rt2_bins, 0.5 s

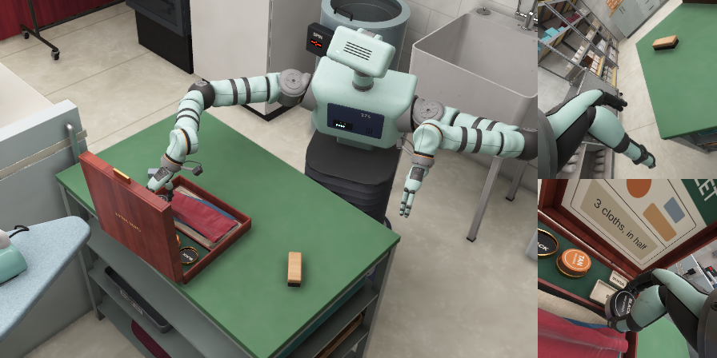R 669 -450 896, 0 0 -100, 81 -58 0, 44, tips 13 9 105, 18 66 105, 3 67 105. L 440 227 937, -1 0 -100, -100 0 1, 81, tips 13 11 103, 18 -89 104, 3 -90 105. Base. Camera 1726 218 2100, -71 -23 -67, -34 94 4

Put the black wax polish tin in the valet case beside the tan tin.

0 187 201 127 127 128 168 161 128 128 128 128 128 128 128 128 128 128 128 128 128 128 128 1 128 128 128 128 128 128 128 128 128 128 128 128
